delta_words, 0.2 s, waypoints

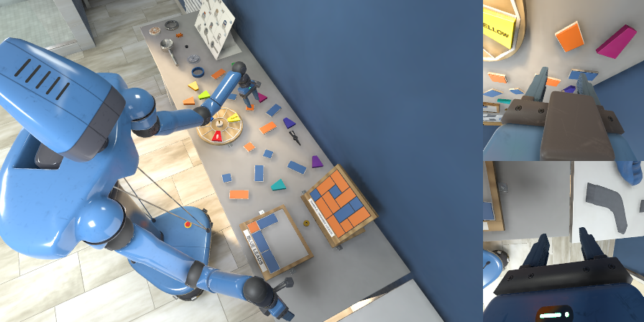R 125 1170 86, 46 87 -17, 53 -43 -73, 59. L 38 1269 1147, 33 93 -16, 66 -10 75, 59. Base. Camera 2178, -2 86 51, 100 2 0

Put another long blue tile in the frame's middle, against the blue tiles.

R right 0 L left 37 down 1 away 39 tipnear 3 ccw 8 tipright 2 B500500500
